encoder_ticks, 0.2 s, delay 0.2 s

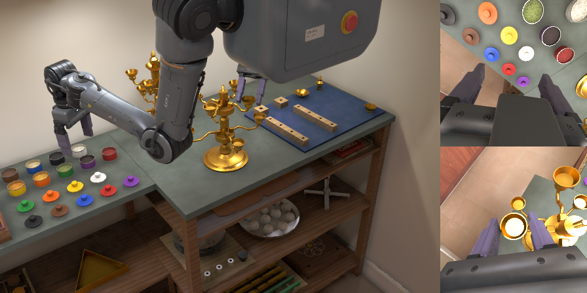R joints 80 46 -113 122 -43 14 -147, 254 -62 239, -41 55 -73, 78 62 2, 49. L joints 10 3 21 97 -3 -108 16, 460 400 170, 0 0 -100, 57 -82 0, 94. Torso joints 654. Base. Camera -722 682 898, 70 -45 -56, -56 -82 -3
2957,2567,767,3436,1561,2210,373,49,2166,2079,2292,3151,2011,824,2234,94,654,0,0,2048

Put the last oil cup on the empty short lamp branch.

2975,2583,773,3441,1547,2230,374,54,2166,2079,2291,3151,2011,824,2234,94,654,0,0,2048
